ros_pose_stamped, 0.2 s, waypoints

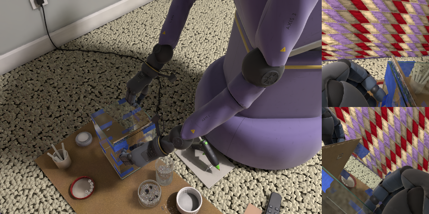R 533 130 244, 16 11 -98, 79 58 19, 0, tips 16 32 104, 26 44 105, 7 44 105. L 550 303 203, 48 -52 -71, -68 -73 8, 10, tips 16 -28 106, 26 -53 106, 7 -53 106. Camera 457 747 942, -1 -65 -76, -100 2 0
right_pose: {position: {x: 0.5327, y: 0.1300, z: 0.2444}, orientation: {x: 0.451, y: 0.887, z: 0.086, w: 0.045}}
right_gripper: {position: 0.0000}
right_thumb: {thumb_x: 0.0164, thumb_y: 0.0321, thumb_z: 0.1037}
right_index: {index_x: 0.0263, index_y: 0.0441, index_z: 0.1050}
right_middle: {middle_x: 0.0072, middle_y: 0.0442, middle_z: 0.1050}
left_pose: {position: {x: 0.5500, y: 0.3033, z: 0.2025}, orientation: {x: 0.865, y: -0.326, z: 0.341, w: 0.173}}
left_gripper: {position: 0.0096}
left_thumb: {thumb_x: 0.0164, thumb_y: -0.0281, thumb_z: 0.1059}
left_index: {index_x: 0.0263, index_y: -0.0532, index_z: 0.1065}
left_middle: {middle_x: 0.0072, middle_y: -0.0532, middle_z: 0.1065}

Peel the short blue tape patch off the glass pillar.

right_pose: {position: {x: 0.5285, y: 0.1241, z: 0.2372}, orientation: {x: 0.451, y: 0.888, z: 0.081, w: 0.044}}
right_thumb: {thumb_x: 0.0203, thumb_y: 0.0571, thumb_z: 0.0918}
right_index: {index_x: 0.0263, index_y: 0.0267, index_z: 0.0945}
right_middle: {middle_x: 0.0072, middle_y: 0.0357, middle_z: 0.1005}
left_pose: {position: {x: 0.5513, y: 0.3053, z: 0.2018}, orientation: {x: 0.864, y: -0.327, z: 0.340, w: 0.174}}
left_gripper: {position: 0.0103}
left_thumb: {thumb_x: 0.0166, thumb_y: -0.0286, thumb_z: 0.1058}
left_index: {index_x: 0.0263, index_y: -0.0547, index_z: 0.1070}
left_middle: {middle_x: 0.0072, middle_y: -0.0524, middle_z: 0.1069}
